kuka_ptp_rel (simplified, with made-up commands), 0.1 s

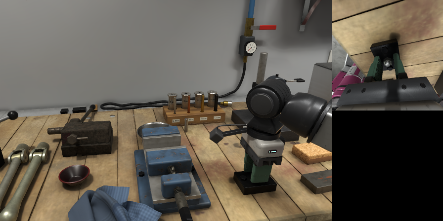R joints 5 102 123 127 0 -102 133, 707 -70 40, 0 0 -100, 67 -74 0, 29. Camera 595 455 412, 53 -75 -40, -82 -57 0

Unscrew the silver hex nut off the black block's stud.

PTP_REL {A1 0.00, A2 0.00, A3 -0.1, A4 0.0, A5 0.01, A6 0.01, A7 0.07}
GRIP(0.2)
